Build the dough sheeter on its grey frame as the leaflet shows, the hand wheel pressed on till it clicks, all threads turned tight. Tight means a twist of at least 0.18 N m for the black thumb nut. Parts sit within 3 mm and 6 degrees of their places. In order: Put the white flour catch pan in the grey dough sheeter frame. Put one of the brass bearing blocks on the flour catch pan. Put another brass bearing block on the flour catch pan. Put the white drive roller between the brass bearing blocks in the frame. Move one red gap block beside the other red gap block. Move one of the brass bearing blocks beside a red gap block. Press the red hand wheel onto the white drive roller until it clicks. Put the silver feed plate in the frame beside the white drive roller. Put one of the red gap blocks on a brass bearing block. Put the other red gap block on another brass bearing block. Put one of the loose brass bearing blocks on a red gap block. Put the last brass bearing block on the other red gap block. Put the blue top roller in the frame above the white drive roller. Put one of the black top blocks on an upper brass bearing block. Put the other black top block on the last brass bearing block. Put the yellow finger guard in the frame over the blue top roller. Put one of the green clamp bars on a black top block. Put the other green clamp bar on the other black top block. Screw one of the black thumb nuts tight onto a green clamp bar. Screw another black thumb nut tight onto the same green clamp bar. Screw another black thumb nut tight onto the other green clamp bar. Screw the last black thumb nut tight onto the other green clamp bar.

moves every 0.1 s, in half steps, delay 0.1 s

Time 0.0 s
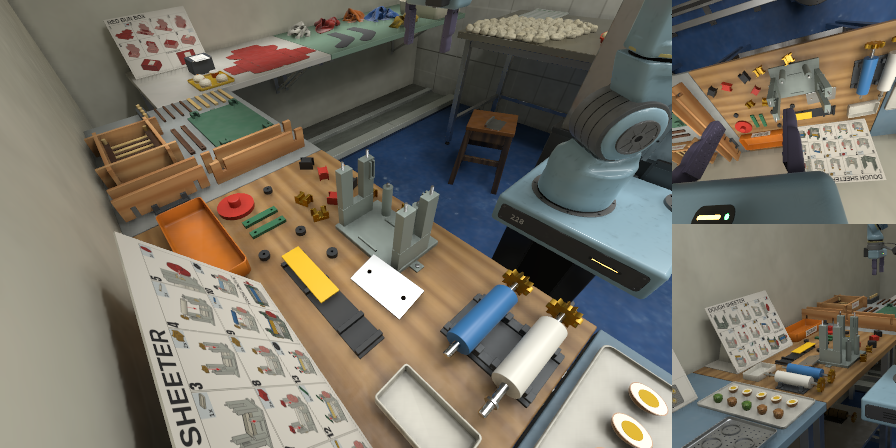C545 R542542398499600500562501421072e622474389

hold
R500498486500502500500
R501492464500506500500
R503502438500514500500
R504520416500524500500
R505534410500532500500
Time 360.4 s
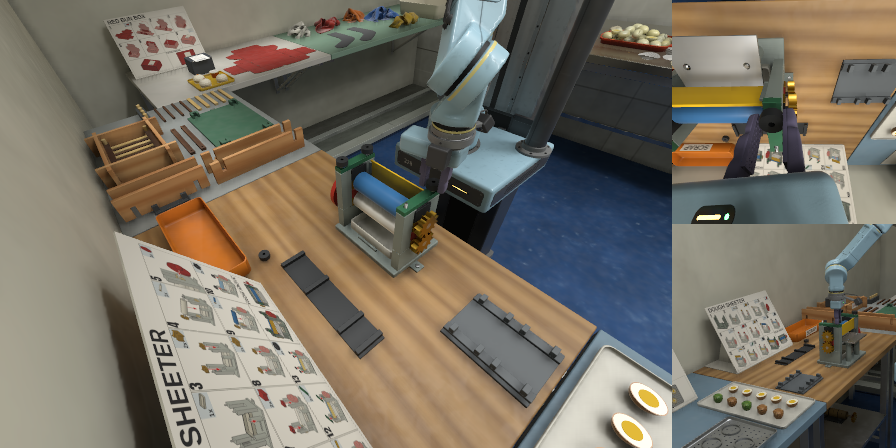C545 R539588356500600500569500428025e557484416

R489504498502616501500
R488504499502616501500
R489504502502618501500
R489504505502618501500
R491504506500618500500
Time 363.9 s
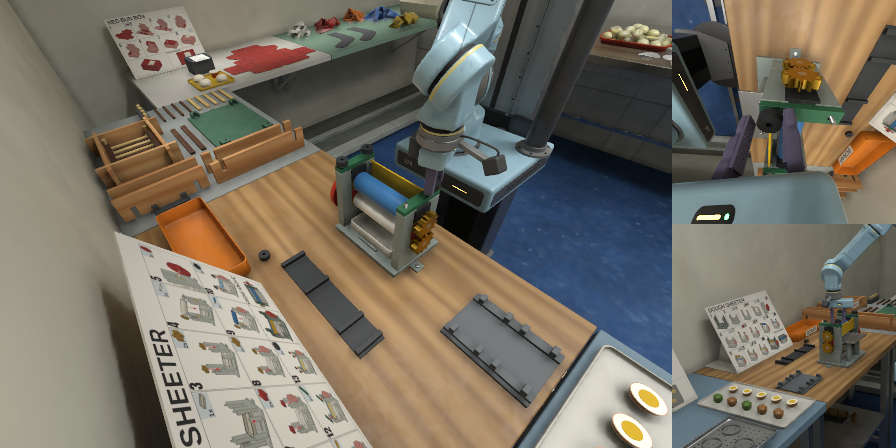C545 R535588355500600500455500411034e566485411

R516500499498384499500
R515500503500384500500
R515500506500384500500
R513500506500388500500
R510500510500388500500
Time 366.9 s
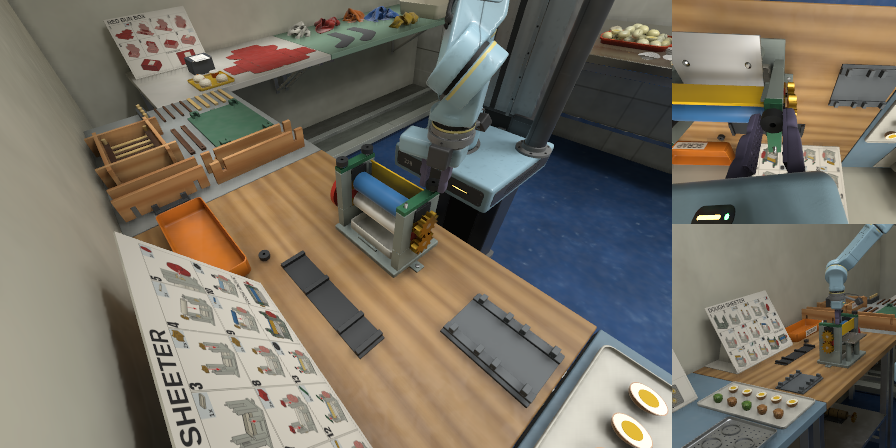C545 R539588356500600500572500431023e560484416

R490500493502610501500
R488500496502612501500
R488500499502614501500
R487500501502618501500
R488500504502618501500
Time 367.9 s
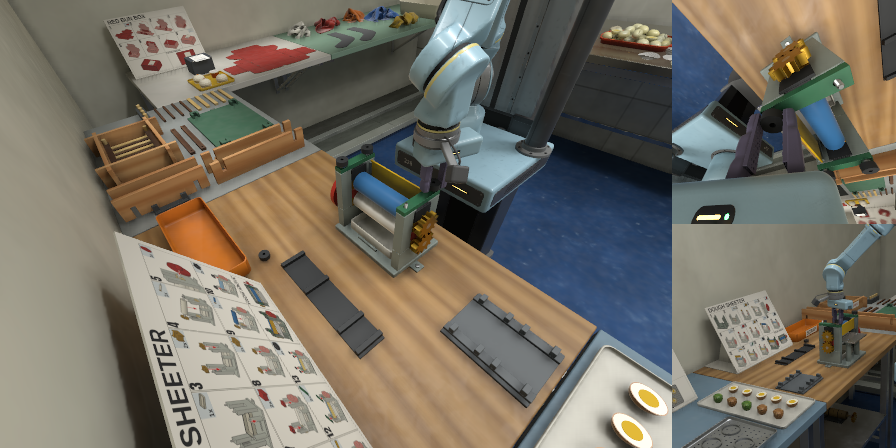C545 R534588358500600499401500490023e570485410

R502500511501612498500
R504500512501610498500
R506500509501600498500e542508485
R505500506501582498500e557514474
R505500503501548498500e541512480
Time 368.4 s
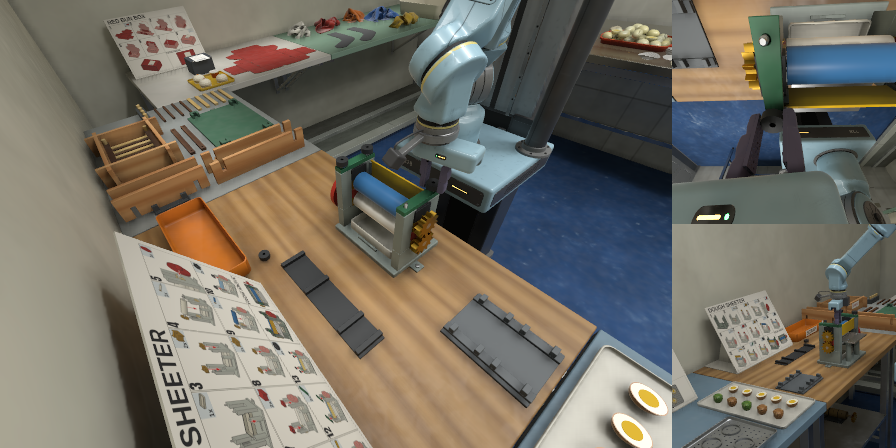C545 R535588360500600499430501571023e578485408

R502500501500516500500
hold
hold
R500500500500500500511
hold
Re506502495
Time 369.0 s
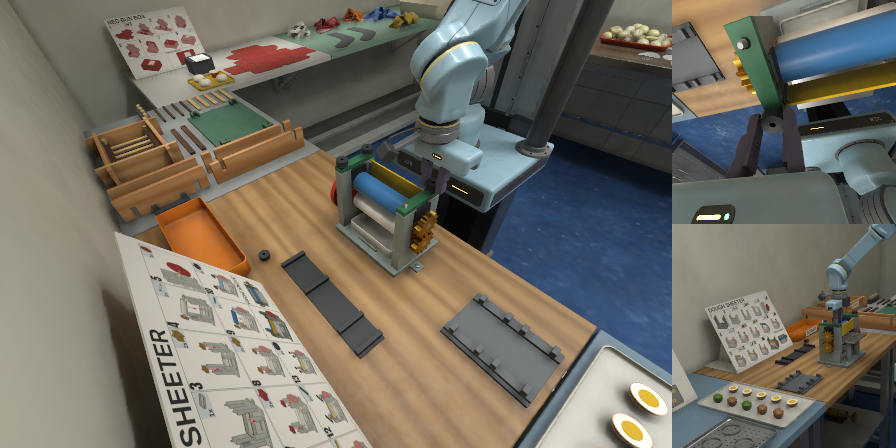C545 R535588360500600499441501581025e583487406

hold
R500500500500494500500
R496500499500466500500e494500501
R492500497500436500500
R490500493500412500500
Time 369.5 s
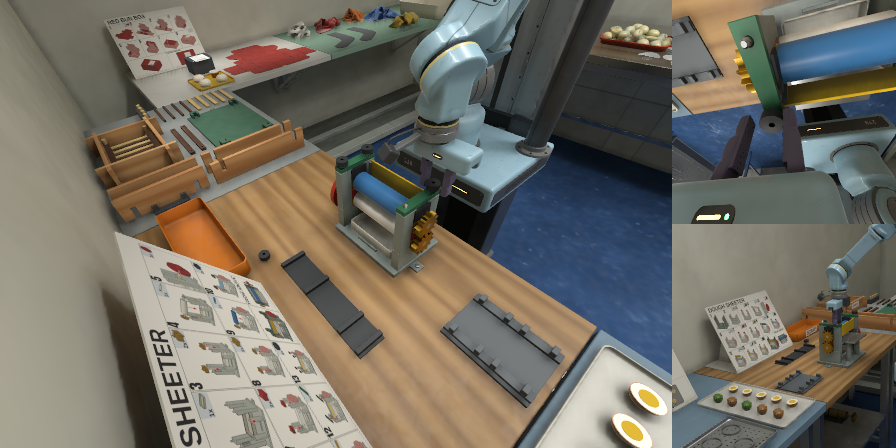C545 R534588360500600499432501574034e583487405

R492498490498398499500
R496500488498394499500
R499500487500394500500
R501500484500392500500
R505500486500390500500
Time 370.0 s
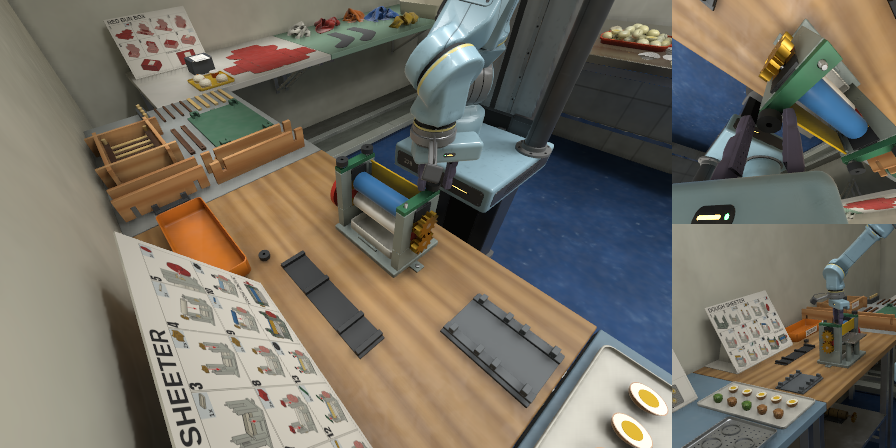C545 R533588358501600499401500489034e575486407

R508500488500390500500
R510500490498394499500
R511500491498396499500
R513500495500392500500
R516500499500392500500
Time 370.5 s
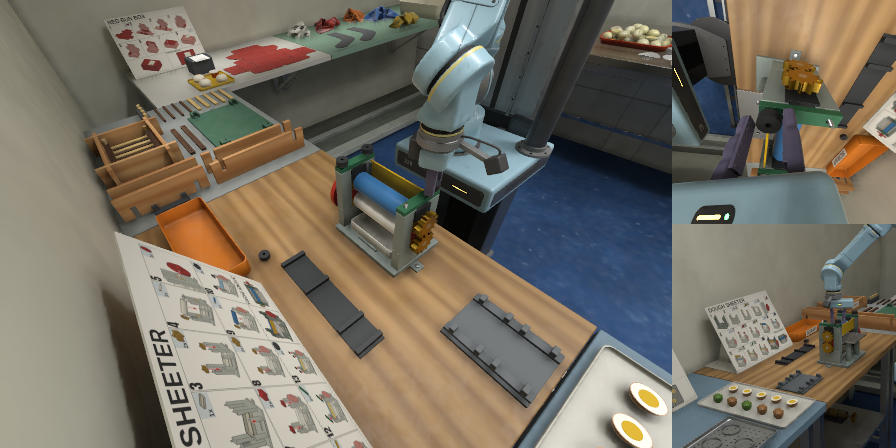C545 R535588354501600500459500409034e568485409

R514500500500390500500
R512500504500392500500
R513500506500394500500
R513500509500392500500
R509500511500394500500
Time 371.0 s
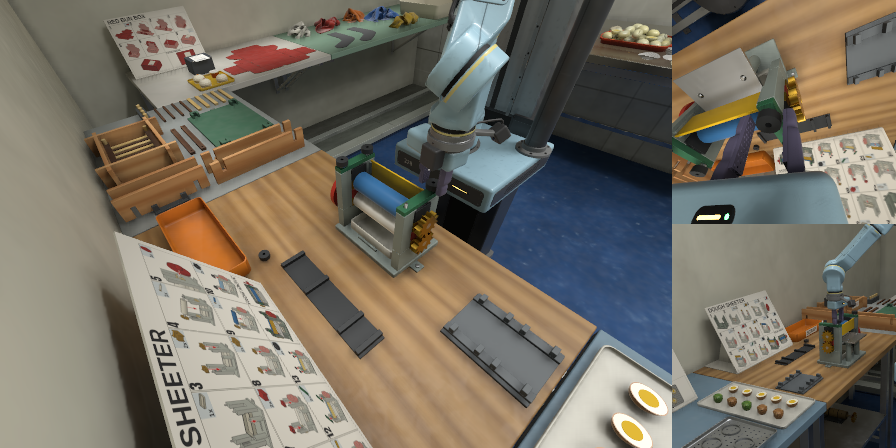C545 R539588355500600500565500424034e563484414

R506500512500390500500
R503500514500392500500
R501500516500392500500
R498500513501396498500
R493500510501406498500
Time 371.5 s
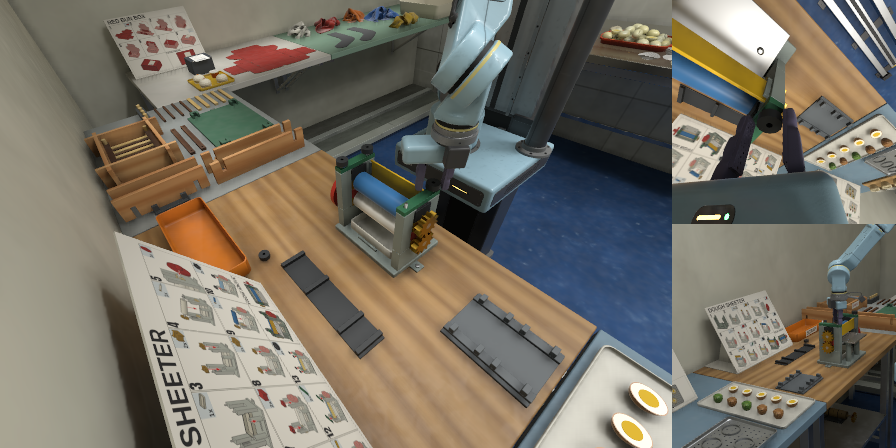C545 R541588359499600500599501517034e559483418

R493500507498424499466
R495500504498456499500
R499500502500486500500
hold
hold
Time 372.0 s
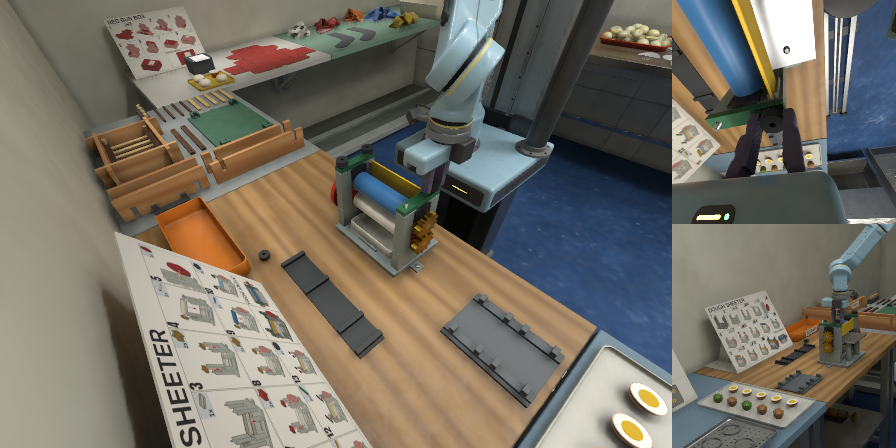C545 R539588360499600500581501559024e557483420

hold
R503500499500506500500
R502500497500534500500
R505500493500566500500
R504500491500588500500
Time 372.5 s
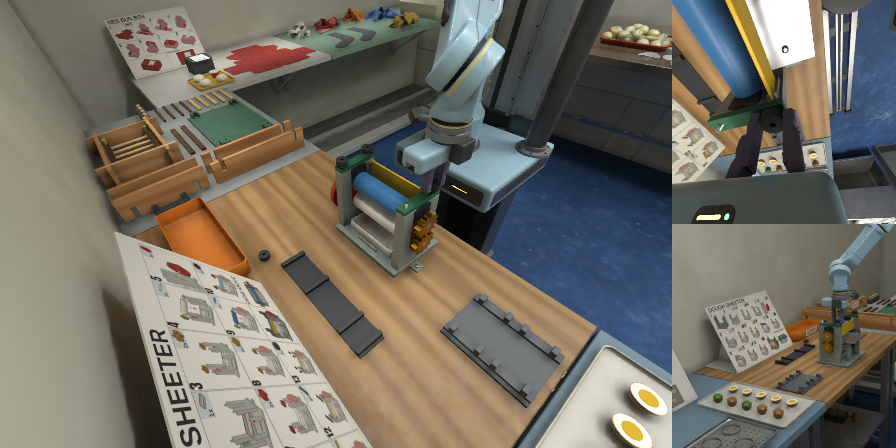C545 R539588360500600500587501550023e557483419

R502500489500600500500
R501500488500608500500
R499500487502608501500
R496500488502610501500
R492500490502610501500
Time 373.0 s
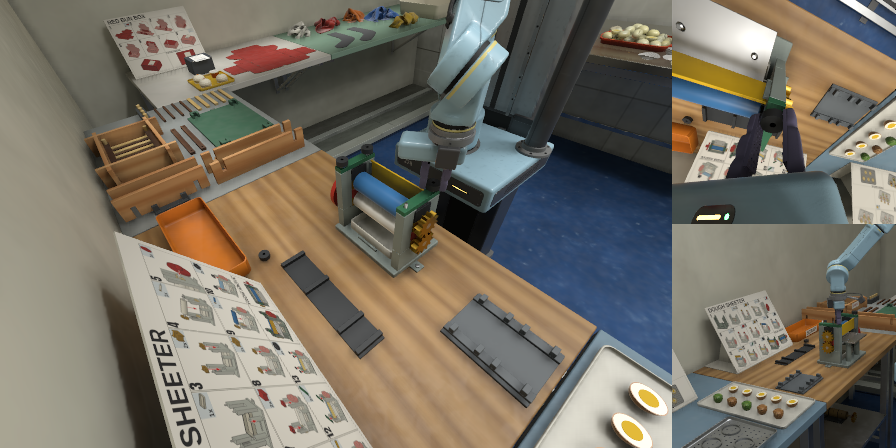C545 R540588357500600500592500460023e561483416

R491500492502608501500
R490500493502606501500
R489500495502608501500e523506482
R488500496502608501500
R488500499503608499500
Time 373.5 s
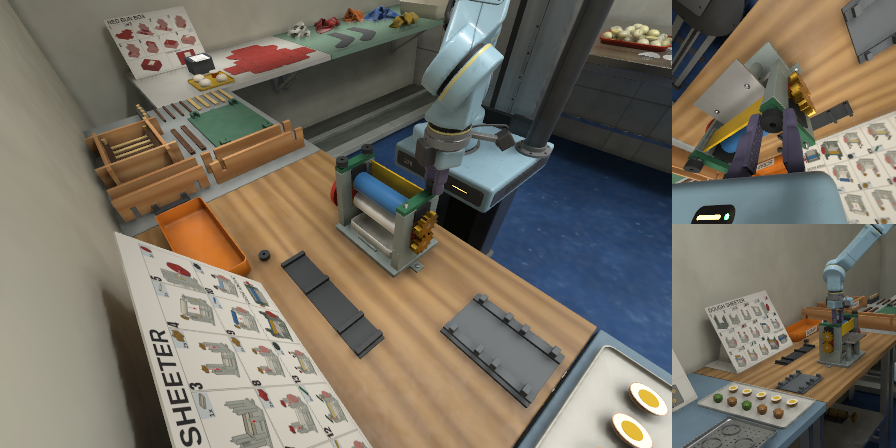C545 R537588355500600500512500401023e566484412

R489500502503608499500
R489500505503606499500
R490500508503610499500
R492500509501608498500
R495500511501608498500
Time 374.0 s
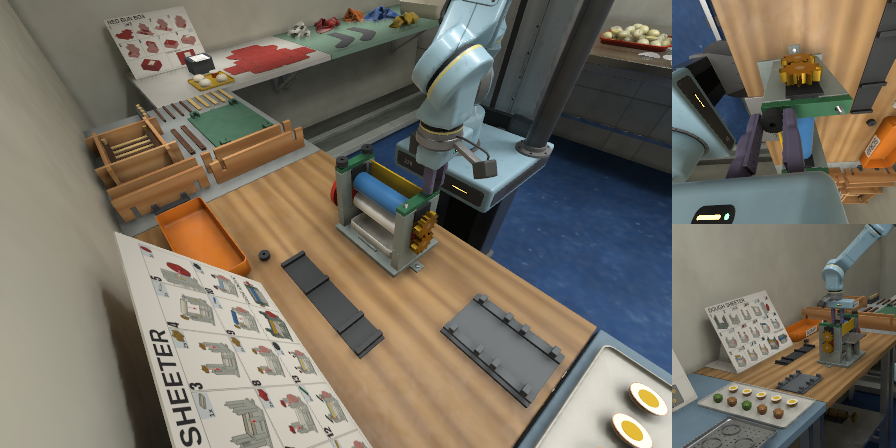C545 R535588356500600499421500439023e571485409

R498500511501608498500
R499500512501608498500
R502500511501608498500
R505500511501604498500e536508486
R506500509501594498500e542512481
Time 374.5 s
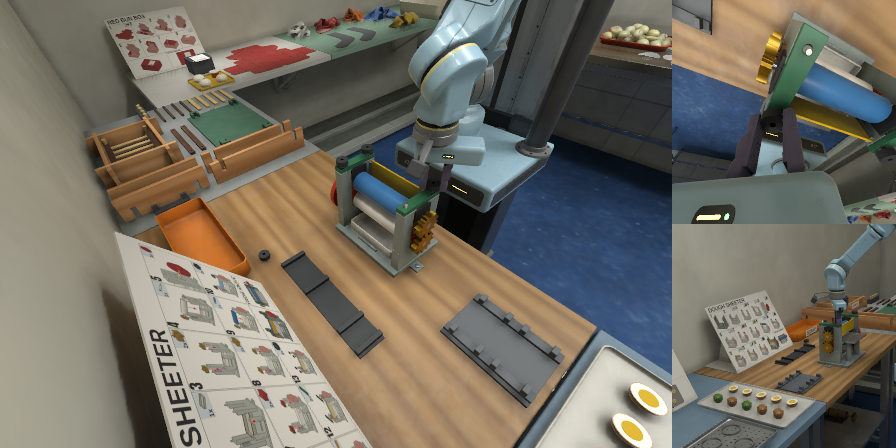C545 R534588359499600499407500536023e578486407

R505500506501578498500e551520472
R505500503501544498500e538516477
hold
hold
R502500501501500498500
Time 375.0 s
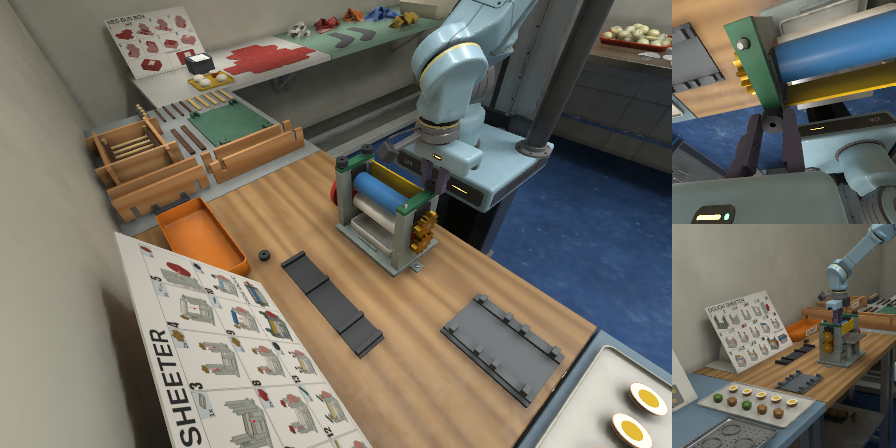C545 R535588360499600499441500581023e588489402

R502500501501500498511
Re505504496
hold
hold
R498500499498494499500e503504495
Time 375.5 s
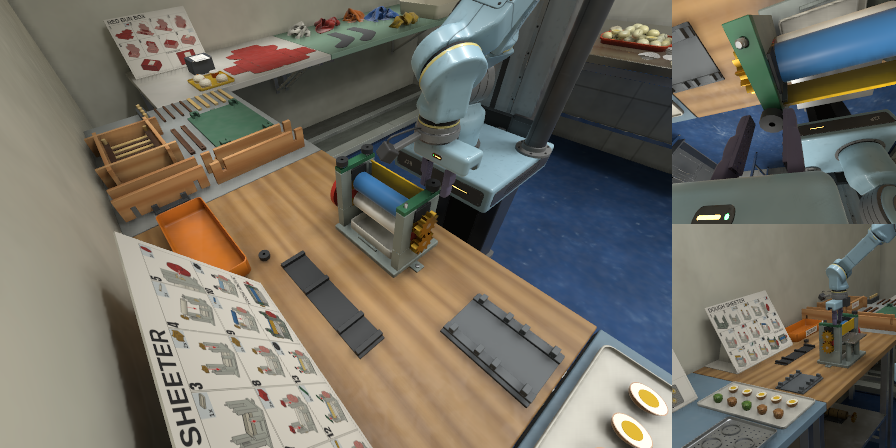C545 R535588361500600499441500581034e589490402

R494500498498466499500e494500498
R492500497500436500500
R490500493500412500500
R492500490500396500500
R495500487497392501500
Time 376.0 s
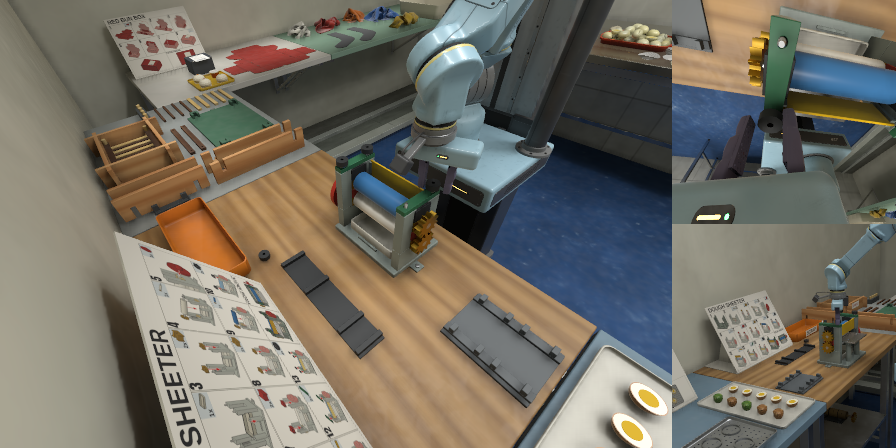C545 R533588359500600500408501539034e585489403

R497500486497392501500
R502498487500394500500
R505500486500394500500
R508500488500394500500
R510500490500392500500
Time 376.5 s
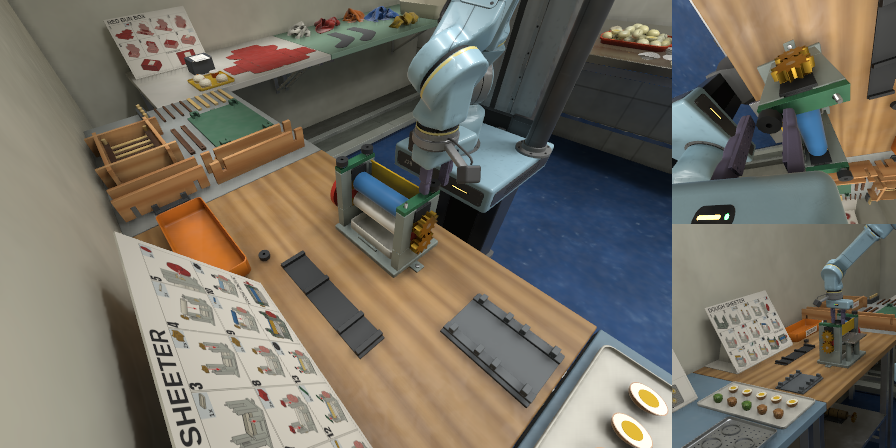C545 R534588356501600500419500441034e575486406

R513500492500392500500
R513500495500394500500
R514500497498392499500
R514500500498392499500
R514500505500390500500
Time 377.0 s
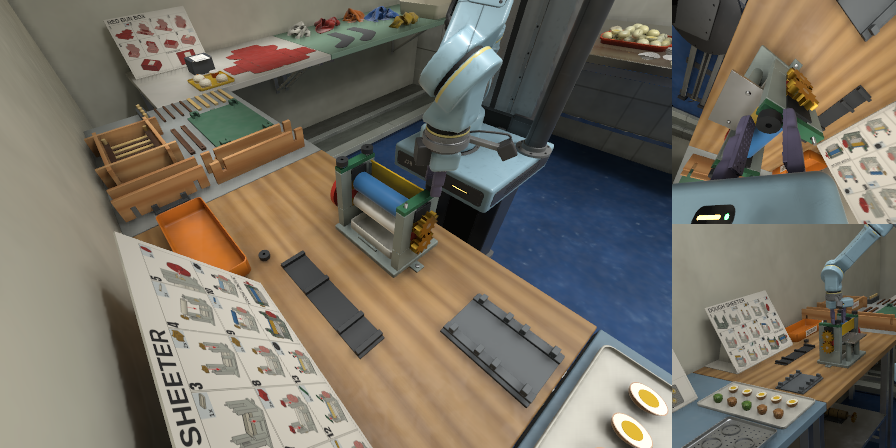C545 R537588354500600500509500400034e569485409

R513500506500392500500
R512500508500394500500
R509500511500392500500
R506500512500394500500
R504500512500394500500
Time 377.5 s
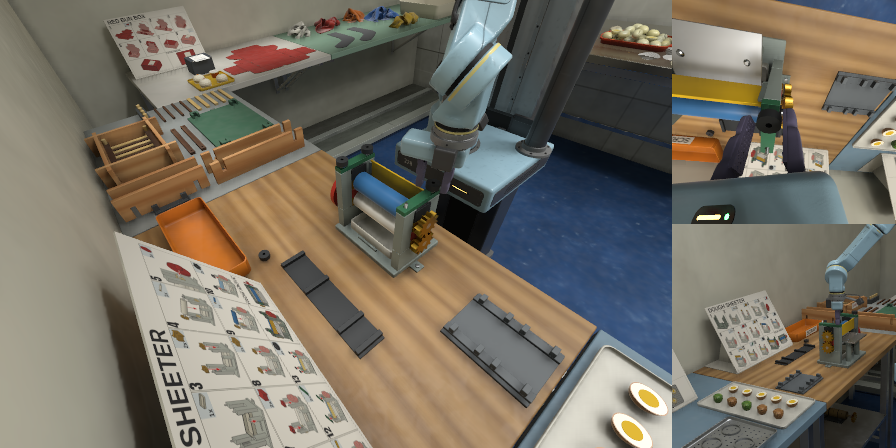C545 R540588356500600500590500456034e564484414

R501500516500390500500
R499500516500394500500
R493500510498406499500
R491500506500426500466
R495500504500456500500
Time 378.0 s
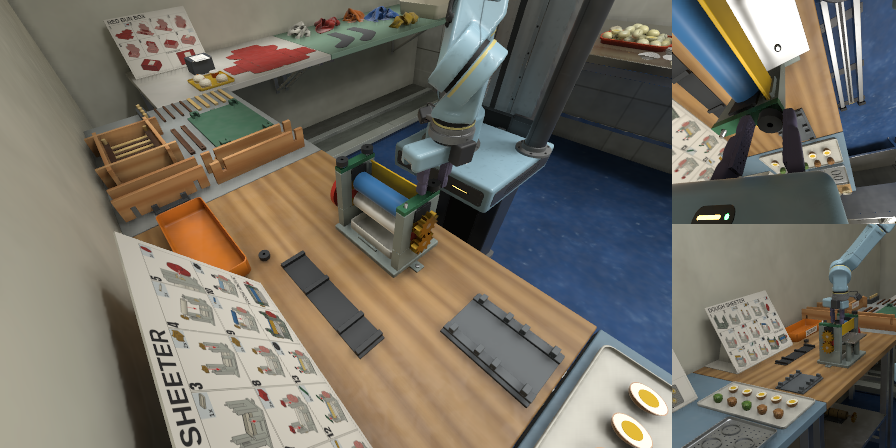C545 R540588359499600499587501548034e560483418

hold
hold
hold
R502500501500500500500
R502500501500506500500
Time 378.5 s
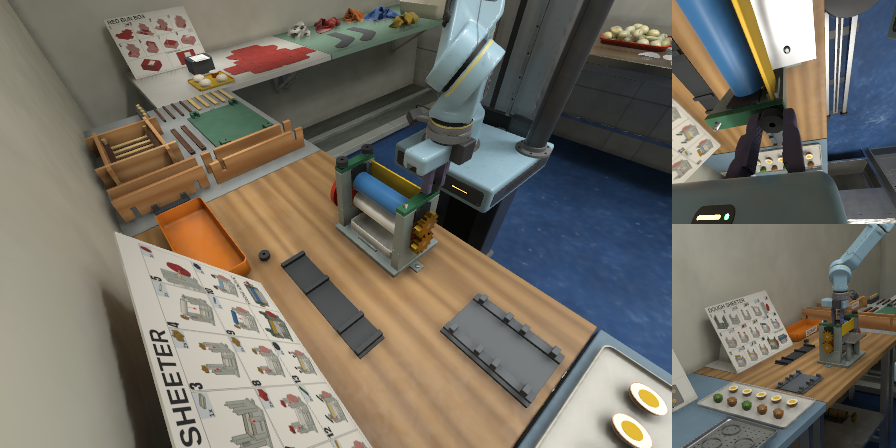C545 R539588360499600499581501559024e559483419

R502500497500534500500
R505500493500566500500
R504500491500588500500
R502500489500600500500
R501500488500606500500e523504482
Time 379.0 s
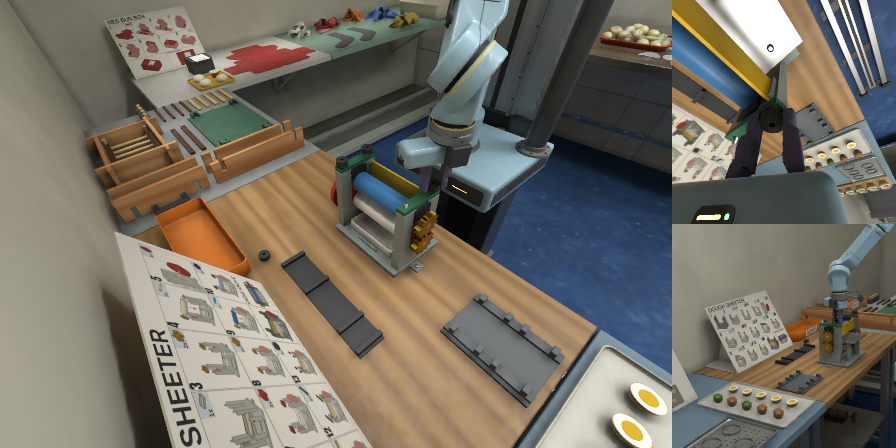C545 R540588358499600500600501510024e561483417

R498500489500608500500
R495500489500610500500
R494500491500610500500
R491500492500608500500
R492500494500606500500
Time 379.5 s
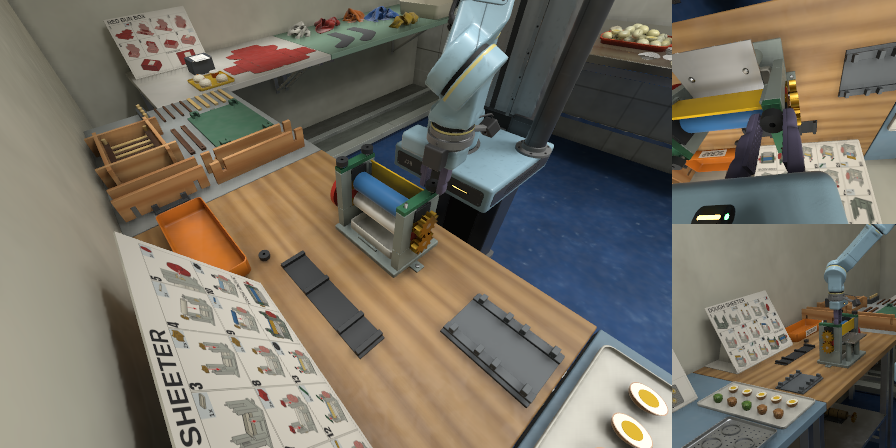C545 R539588356500600500559500419024e566484413

R491500496500608500500
R489500498501608498500
R490500500501606498500
R491500503503606499500
R491500506503608499500e527506485
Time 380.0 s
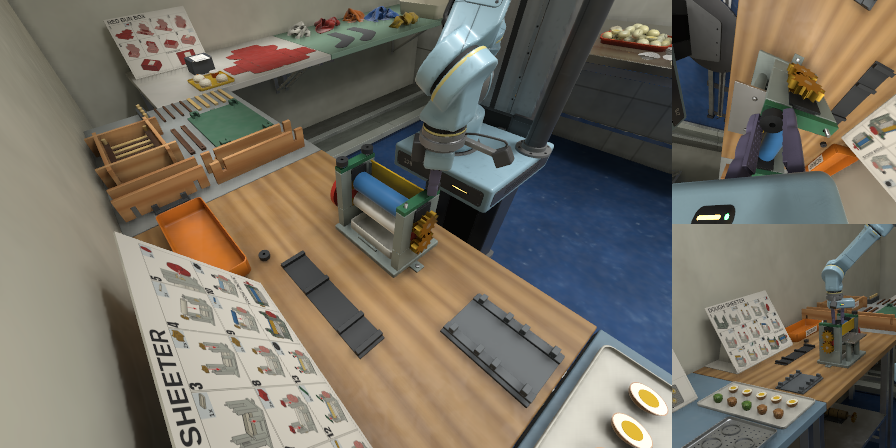C545 R536588355500600500461500408024e570485409

R493500507501608498500
R494500508500608500500
R496500509501608498500
R498500511501608498500
R500500510501608498500
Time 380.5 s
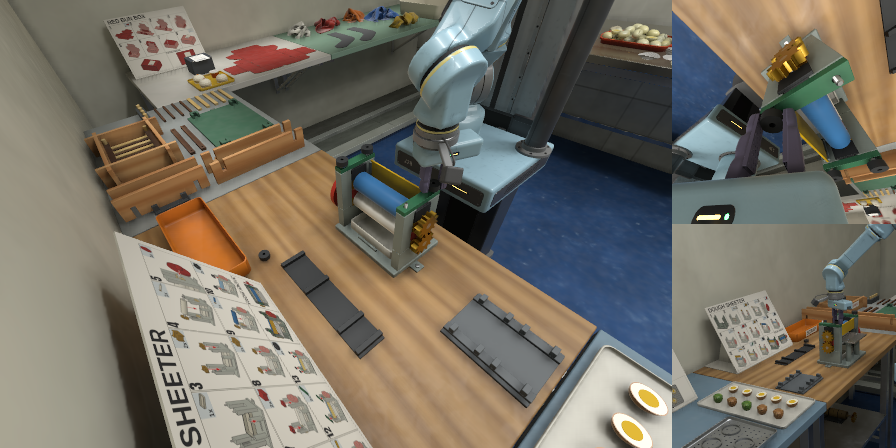C545 R534588358500600499401500485023e577487406

R502498511500610500500
R505498511500606500500
R506498509501594498500
R505498506501576498500e543518476
R503498502500544500500
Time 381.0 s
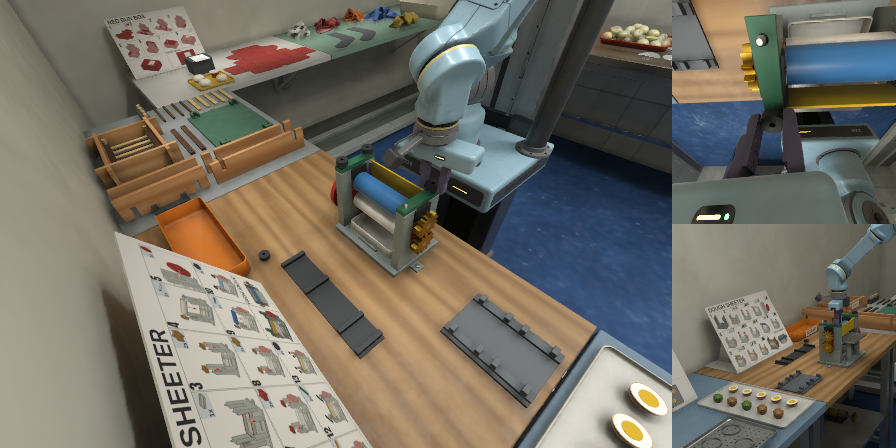C545 R535588360500600499431501573023e587489402

R502498501
hold
hold
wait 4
R502496501500500500511
hold
